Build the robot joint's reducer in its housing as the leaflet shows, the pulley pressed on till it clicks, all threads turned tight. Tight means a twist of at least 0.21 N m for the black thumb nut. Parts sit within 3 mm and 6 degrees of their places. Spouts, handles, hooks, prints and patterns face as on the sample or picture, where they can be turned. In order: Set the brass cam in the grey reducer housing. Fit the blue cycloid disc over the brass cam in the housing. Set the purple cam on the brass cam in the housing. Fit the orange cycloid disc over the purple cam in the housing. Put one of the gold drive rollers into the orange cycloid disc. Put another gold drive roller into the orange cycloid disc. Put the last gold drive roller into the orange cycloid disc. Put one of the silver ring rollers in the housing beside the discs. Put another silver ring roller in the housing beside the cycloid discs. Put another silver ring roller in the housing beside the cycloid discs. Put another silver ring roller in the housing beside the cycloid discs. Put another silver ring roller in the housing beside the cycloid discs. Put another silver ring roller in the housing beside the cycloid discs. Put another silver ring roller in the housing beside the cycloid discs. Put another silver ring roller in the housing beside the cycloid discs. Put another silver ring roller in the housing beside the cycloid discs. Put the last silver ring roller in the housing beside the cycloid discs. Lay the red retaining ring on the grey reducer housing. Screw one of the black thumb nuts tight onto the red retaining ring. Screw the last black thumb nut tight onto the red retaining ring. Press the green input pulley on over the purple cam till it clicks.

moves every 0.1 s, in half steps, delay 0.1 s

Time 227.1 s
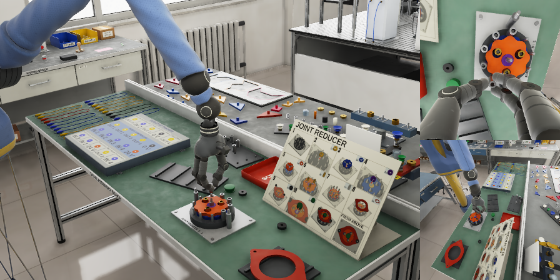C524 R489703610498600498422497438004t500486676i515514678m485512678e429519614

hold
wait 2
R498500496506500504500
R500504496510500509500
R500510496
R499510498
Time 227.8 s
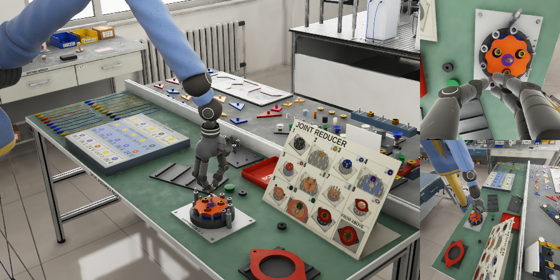C524 R489703610495600501422497438004t500486676i515514678m485512678e430521611

R496510500
R496510500500500500500
R497510499
R498508496
R498508496
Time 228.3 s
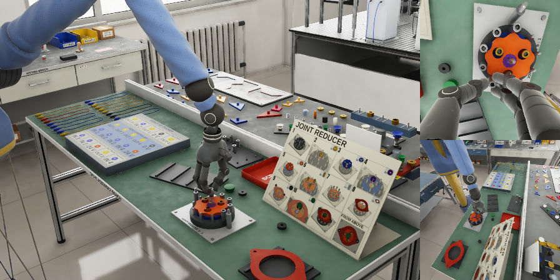C524 R489708610493600502422496438004t500486676i515514678m485512678e432525610

R499506498
hold
hold
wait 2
Rt500501500m500499500
Rt500499500i500501500m500501500
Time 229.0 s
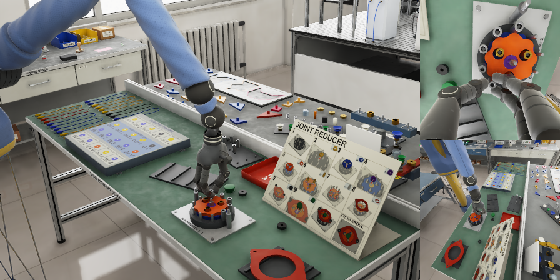C524 R489709610493600502422496438004t500486676i515513677m485512678e433526610

R497496499t500498500i500503500m500502500
Rt500496500i500504500m500504500
hold
Ri500501500m500503500
Rt500499500i500501500m500502500
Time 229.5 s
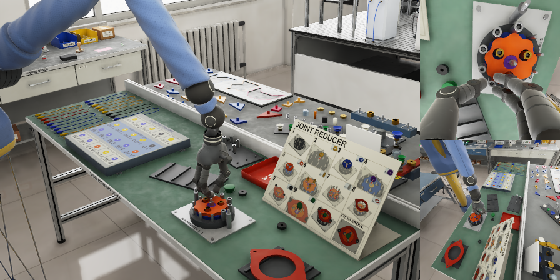C524 R489709609493600502422496438012t500482676i515517677m485516678e433526610

Rt500499500m500502500
Rt500498500
hold
Ri500501500m500501500
hold
R497494499
R497478499
R497458499
R499444507
